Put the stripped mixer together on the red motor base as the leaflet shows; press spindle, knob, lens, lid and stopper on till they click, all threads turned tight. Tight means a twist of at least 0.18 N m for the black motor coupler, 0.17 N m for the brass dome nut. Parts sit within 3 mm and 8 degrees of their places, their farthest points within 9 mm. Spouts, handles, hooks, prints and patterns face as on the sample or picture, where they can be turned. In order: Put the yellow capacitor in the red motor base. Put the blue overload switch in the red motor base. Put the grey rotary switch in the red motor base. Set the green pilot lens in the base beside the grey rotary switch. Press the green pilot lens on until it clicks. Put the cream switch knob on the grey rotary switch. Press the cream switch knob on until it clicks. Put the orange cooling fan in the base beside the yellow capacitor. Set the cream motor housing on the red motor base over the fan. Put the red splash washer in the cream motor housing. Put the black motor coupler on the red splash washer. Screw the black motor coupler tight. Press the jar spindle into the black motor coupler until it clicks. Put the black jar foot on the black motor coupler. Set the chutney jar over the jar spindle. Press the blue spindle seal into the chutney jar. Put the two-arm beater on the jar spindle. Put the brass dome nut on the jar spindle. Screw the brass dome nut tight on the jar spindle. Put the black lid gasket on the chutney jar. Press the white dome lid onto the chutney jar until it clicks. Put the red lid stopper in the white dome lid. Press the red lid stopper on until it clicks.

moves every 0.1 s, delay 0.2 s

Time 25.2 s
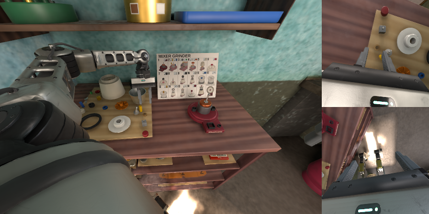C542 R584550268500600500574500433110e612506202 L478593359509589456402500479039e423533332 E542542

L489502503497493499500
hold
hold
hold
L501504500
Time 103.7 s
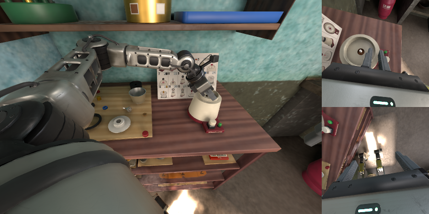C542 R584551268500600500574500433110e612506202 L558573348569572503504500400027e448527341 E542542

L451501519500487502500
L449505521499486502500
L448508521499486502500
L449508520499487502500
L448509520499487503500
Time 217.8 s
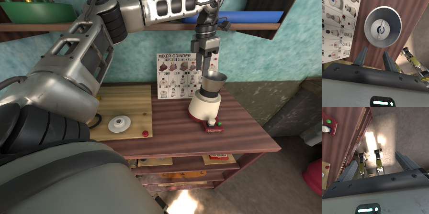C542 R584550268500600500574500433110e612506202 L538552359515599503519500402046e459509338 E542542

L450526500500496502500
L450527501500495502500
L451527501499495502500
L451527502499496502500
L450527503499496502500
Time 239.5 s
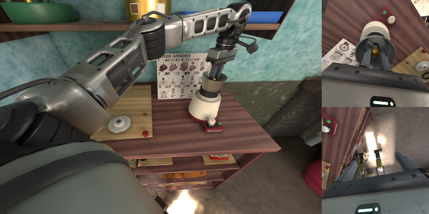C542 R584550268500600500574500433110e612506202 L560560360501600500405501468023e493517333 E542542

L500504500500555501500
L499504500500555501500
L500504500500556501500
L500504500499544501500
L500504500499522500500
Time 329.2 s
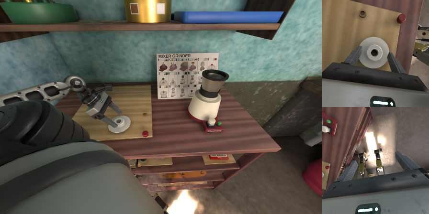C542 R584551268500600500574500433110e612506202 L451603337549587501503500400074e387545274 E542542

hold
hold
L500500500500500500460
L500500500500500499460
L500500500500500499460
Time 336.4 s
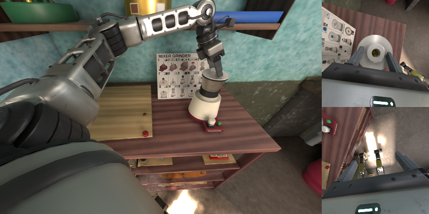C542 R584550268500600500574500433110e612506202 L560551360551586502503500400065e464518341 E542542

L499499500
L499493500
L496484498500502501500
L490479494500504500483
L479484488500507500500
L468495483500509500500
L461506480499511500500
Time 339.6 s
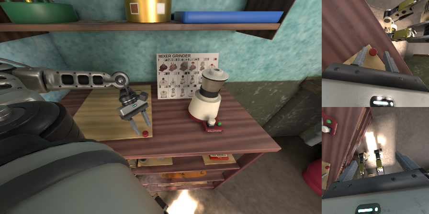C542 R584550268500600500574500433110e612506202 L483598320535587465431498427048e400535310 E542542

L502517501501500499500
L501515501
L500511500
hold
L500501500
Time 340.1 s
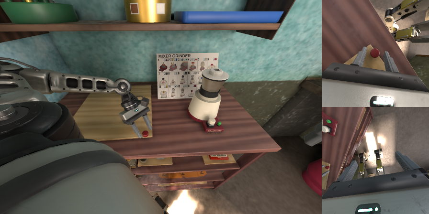C542 R584550268500600500574500433110e612506202 L484605320536587466431500427048e401535312 E542542

hold
L500500500500500500460
L500500500500500500460
L500500500500500500460
hold
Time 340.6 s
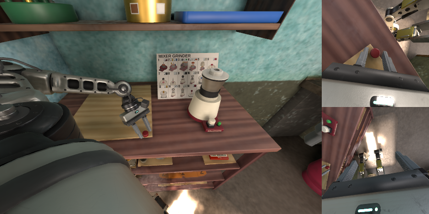C542 R584550268500600500574500433110e612506202 L484606320536587466431500427025e401535312 E542542

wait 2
L501495500
L504489502500499500500
L511479506500497500500
L519471509500495500500
L528466514500492500500
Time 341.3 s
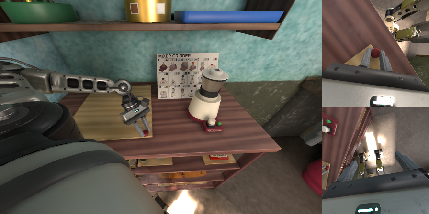C542 R584550268500600500574500433110e612506202 L486601321537587467433500426025e402535313 E542542

L534465517500490500500
L537464519500489500500
L537464520500489500500
Re500500500 L537464520500489499500e527492524
L538464519500489499500
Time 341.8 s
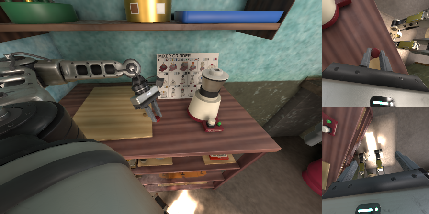C542 R584550268500600500574500433110e612506202 L502584329541587473445500416025e412535324 E542542

L537464519500488500500
L537465519500489500500
L537464520500489500500
L537464519500489500500
L537464519500489499500
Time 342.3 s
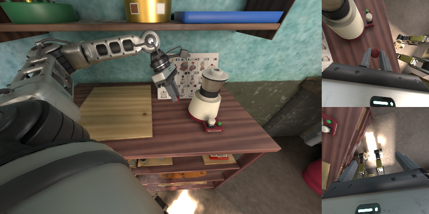C542 R584550268500600500574500433110e612506202 L522565339546587481463500407025e429528335 E542542

L537465520501489499500
L537466520501488500500e539478507
L538468520500488500500e540477504
L540475521500488500500
L540483522501488500500
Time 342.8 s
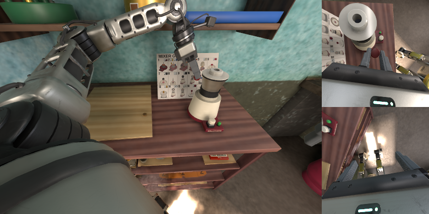C542 R584550268500600500574500433110e612506202 L542546350549587491483499401025e449518340 E542542

L536493519501489499500
L528501515501491499500
L516506510
L506506504500498500500
L501504501
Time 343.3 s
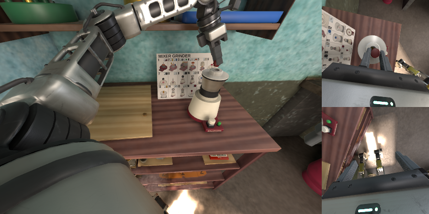C542 R584550268500600500574500433110e612506202 L560541359550587501502500400025e466514339 E542542

L500502500
hold
hold
L500502500
L500505499
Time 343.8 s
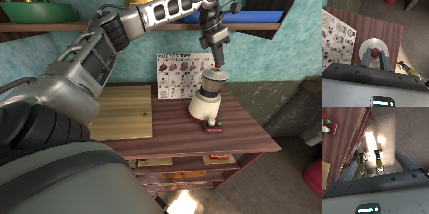C542 R584550268500600500574500433110e612506202 L560542360550587501503500400025e466514339 E542542

L499508499
L499509500
L500508500
L500506500
hold
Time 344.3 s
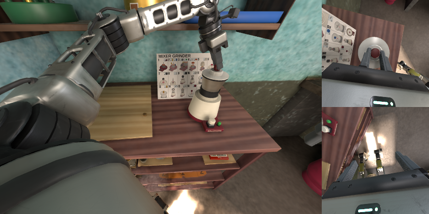C542 R584550268500600500574500433110e612506202 L560546359550587501503500400025e466516340 E542542

L500501500500500500500
hold
hold
L500501500500500500512
hold
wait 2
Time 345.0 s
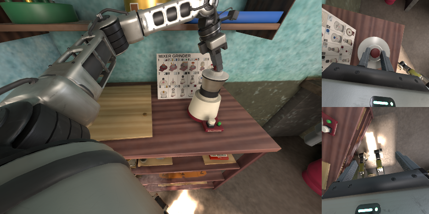C542 R584550268500600500574500433110e612506202 L560546359550587501503500400037e465516340 E542542

L500498500
L500493500
L501490500
L503489500
L504492500
hold
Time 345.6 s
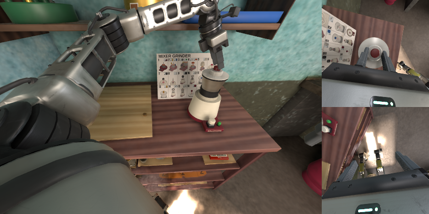C542 R584550268500600500574500433110e612506202 L561543360550587501503500400037e466515340 E542542

L501499500
hold
L500500500500500500463
hold
hold
hold
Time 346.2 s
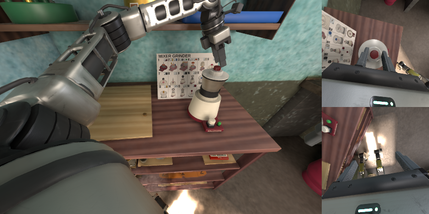C542 R584550268500600500574500433110e612506202 L562542359550587501503500400016e467514339 E542542

L500502500
L500506500
L500507500
L500504500
hold
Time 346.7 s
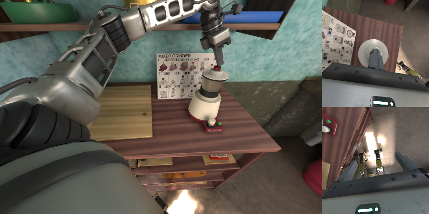C542 R584550268500600500574500433110e612506202 L561543360550586501503500400000e467515340 E542542

hold
L500508500
L500513500
L500518500
L500522501
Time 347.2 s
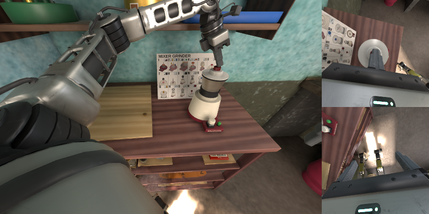C542 R584550268500600500574500433110e613506203 L562544360552585502503501400000e466516340 E542542

hold
L500522500
hold
hold
L500509501
L500498500
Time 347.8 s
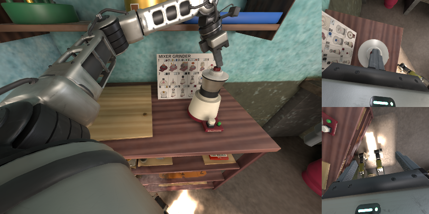C542 R584550268500600500574500433110e613506203 L562544360553585503503501400000e466516341 E542542

L498494498
L494491494500500501540e495492498
L486491486500500500540e484492499
L479491479500500500540
L472491474500500500540
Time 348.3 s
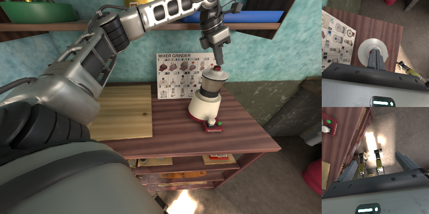C542 R584550268500600500574500433110e612506202 L560541358550587502503500400031e464513339 E542542

L469492471
L469493471
L472495473
L479496480
L487498487
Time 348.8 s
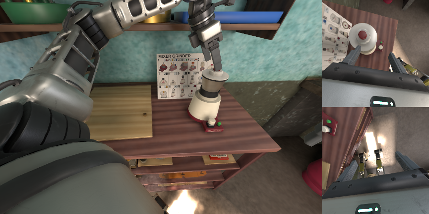C542 R584551268500600500574500433110e612506202 L545537344551586502503500400080e447513338 E542542

L494499494
hold
hold
hold
hold
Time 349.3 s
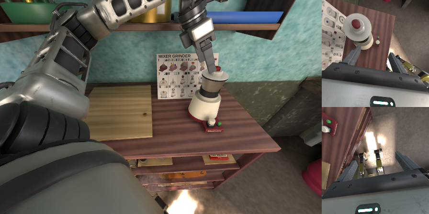C542 R584551268500600500574500433110e612506202 L540536339550586502503500400080e444514338 E542542

hold
hold
hold
hold
hold
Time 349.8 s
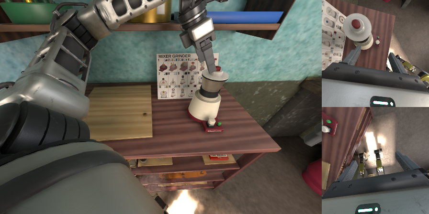C542 R584551268500600500574500433110e612506202 L540536339550586502503500400080e444514338 E542542

hold
hold
hold
hold
hold
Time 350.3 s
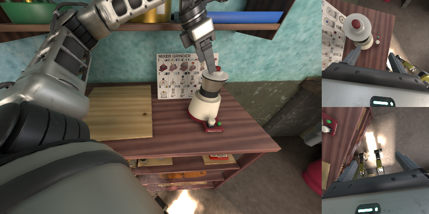C542 R584551268500600500574500433110e612506202 L540536339550586502503500400080e444514338 E542542

done
